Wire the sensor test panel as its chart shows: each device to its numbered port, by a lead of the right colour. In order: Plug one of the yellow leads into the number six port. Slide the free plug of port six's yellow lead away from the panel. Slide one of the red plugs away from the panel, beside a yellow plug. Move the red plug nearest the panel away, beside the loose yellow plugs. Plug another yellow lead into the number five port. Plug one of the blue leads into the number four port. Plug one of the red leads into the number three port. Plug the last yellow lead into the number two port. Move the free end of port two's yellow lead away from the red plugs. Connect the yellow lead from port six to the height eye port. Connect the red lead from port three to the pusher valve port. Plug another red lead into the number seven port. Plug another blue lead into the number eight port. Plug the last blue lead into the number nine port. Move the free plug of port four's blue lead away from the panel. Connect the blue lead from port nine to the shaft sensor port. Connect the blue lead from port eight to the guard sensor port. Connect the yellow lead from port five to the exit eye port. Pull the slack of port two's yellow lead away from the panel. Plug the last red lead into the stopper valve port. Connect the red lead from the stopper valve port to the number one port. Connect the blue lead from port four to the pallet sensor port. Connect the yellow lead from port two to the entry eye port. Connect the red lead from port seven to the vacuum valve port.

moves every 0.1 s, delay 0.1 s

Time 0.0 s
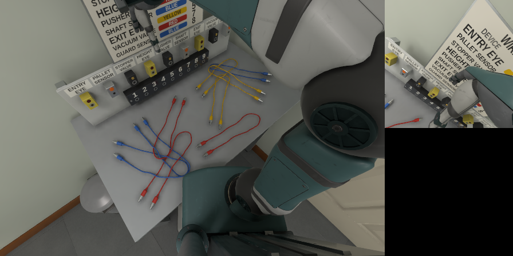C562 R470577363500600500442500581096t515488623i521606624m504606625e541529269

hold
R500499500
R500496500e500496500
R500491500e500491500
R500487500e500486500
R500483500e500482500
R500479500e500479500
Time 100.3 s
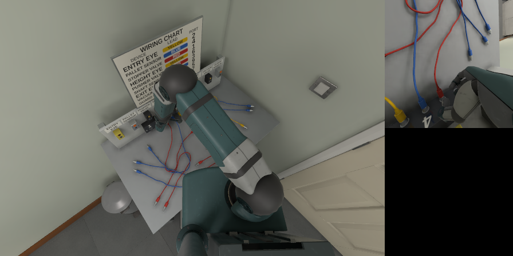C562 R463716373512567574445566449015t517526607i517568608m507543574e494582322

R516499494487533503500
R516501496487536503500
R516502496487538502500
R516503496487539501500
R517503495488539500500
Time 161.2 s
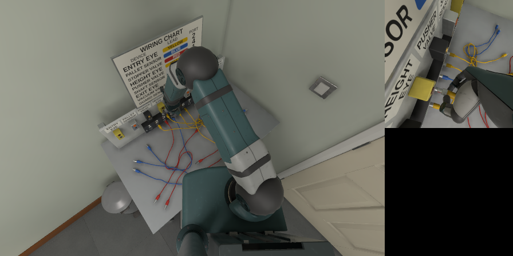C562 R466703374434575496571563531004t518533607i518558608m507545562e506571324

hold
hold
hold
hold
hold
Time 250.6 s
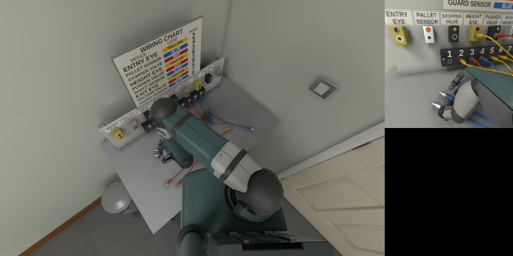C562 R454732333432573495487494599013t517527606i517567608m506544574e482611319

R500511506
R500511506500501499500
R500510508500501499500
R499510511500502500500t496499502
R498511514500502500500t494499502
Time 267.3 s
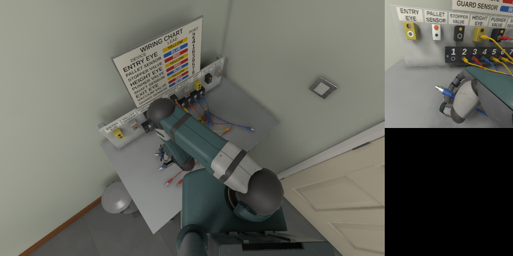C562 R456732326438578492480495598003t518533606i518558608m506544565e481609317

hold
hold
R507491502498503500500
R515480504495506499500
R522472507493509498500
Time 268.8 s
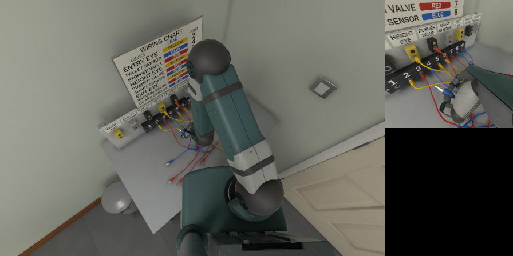C562 R493702348437578502539529587003t518534606i519558608m506545562e512568326

R533489536494515500500
R531489537495514500500
R529490537495513500500
R528492537496512500500
R527492537497511500500
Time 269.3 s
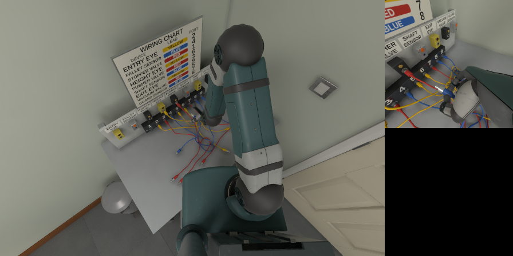C562 R508697368438578510560538570003t518534606i519558608m506545562e528560325

R525493536497509500500
R524494536497509500500t501507496i501492496
R522495535498508500500t501504498i500495498
R520496533498507500500t501502498i500496498
R518497531499505500500
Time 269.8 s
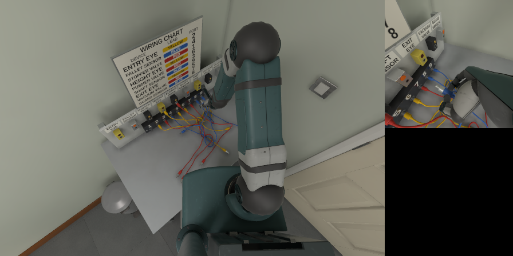C562 R520693387439578516570542558003t519534606i518558608m506545562e536560327

R514498529499504500500t500503498i501495497
R506501524i501495498
R496504517500500500500t499502499
R484507508500497500500t499503498
R476509501500495500500t500502498
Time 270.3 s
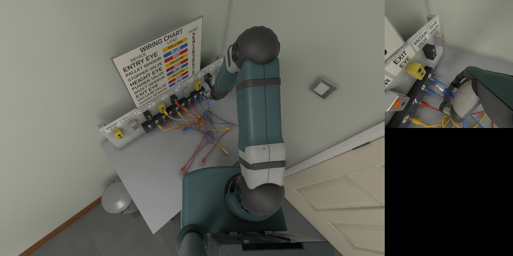C562 R522694400440578517572544554003t519534606i518559608m506545562e539564330

R472511498500494500500
R472511499500494500500
R475510501500495500500
R478509503500496500500
R483508503500497500500
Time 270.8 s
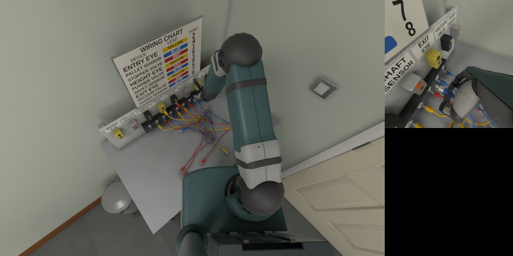C562 R508700400438578511566544561003t519534606i518559608m506545562e532569333

R487506503
R493503501
R498500500501500500500
R500499500
R500499500500500500500
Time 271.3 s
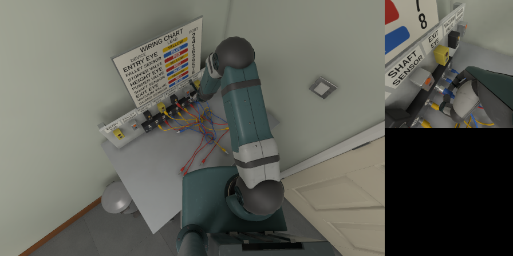C562 R504702400438578510565544563003t519534606i518559608m506545562e529572334

hold
hold
R500500500
hold
hold
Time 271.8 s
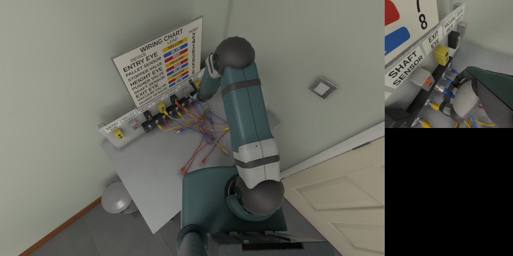C562 R503702400438578510565544563003t519534606i518559608m506545562e529572334

hold
hold
hold
R498500502495498498500
R496500504490497496500
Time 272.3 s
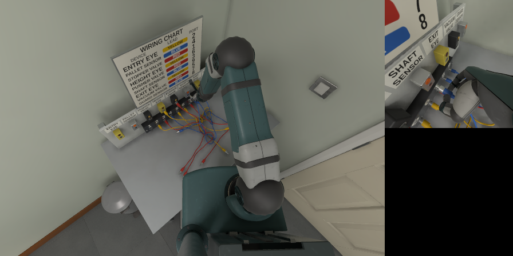C562 R503702400438578509565544562003t519534606i518559608m506545562e529572334

R495500506489497496500t499502499i501494497
R495500506491498497500
R495500505495499499500
R495500505
R496500505
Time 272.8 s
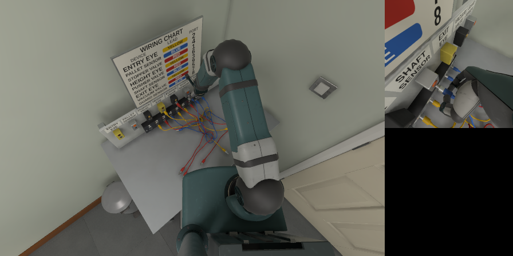C562 R501702403442581495564550558003t518534606i518559608m506545562e527575335

R497500505500500500500
R498499504t500503498i501494496
Rt501504498i502493496
Rt501505498i501492496
Rt501506497i501491495
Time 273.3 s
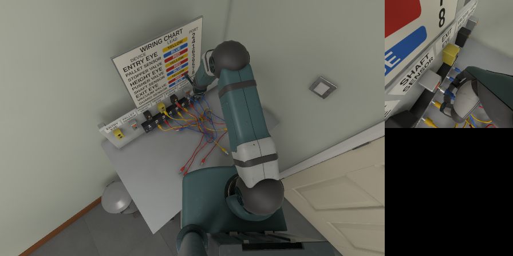C562 R500702404442581494564550558003t518534606i518558608m506545562e527576336

Rt502507497i502491495
Rt502508496i502490495
hold
hold
R499498503t502514492i503485490m500500501
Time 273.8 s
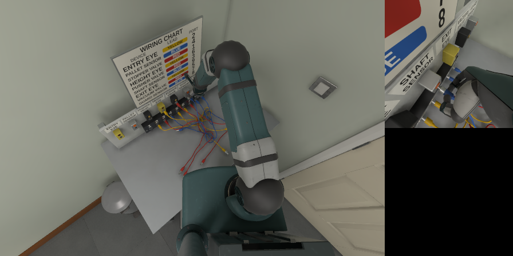C562 R500702404442581495564550558002t518534606i518558608m506545562e527576336

R498496505t502517490i504482488
R496496507500500500500t502519490i504480487
R494497509
R493497510
R492496511
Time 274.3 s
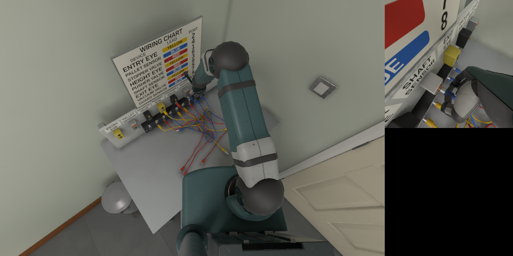C562 R499701406442581494565551557001t516535606i518558608m506545563e526576336

R493497509
hold
hold
hold
R498497504t504516491i504482488
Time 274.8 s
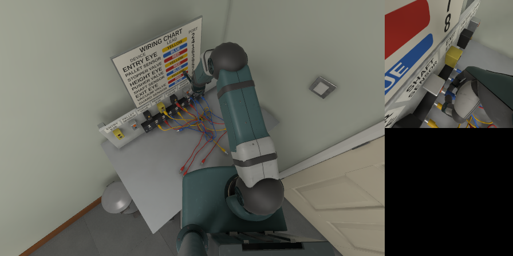C562 R498701407442581494565551557001t515535606i518558609m506545563e525577337

R500497501501500500500t502507497i502492496
R500497501t500499500i500501500
Rt500497501i500502500
Rt499495501i499504500
Rt500491501i499508498m500499504
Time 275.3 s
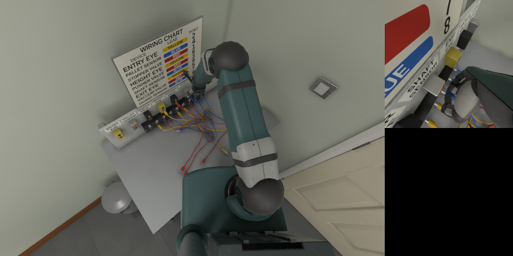C562 R498701407441581495565551557005t515533606i518561609m506545563e526576336

Rt501495500m500498507
Rt502498499i500504499m500499507
Ri500499500m500500506
Rt501497500i500502500m500500504
R503496500m500500503
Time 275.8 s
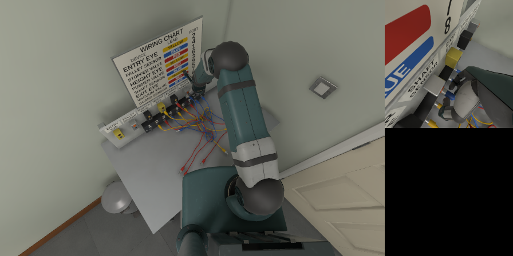C562 R498701406442581494565551557013t517528606i517567608m506543572e526576336

R506490500500501500500
R511485498
R516482495501501500500
R524483491502499499500
R532487486503495497500
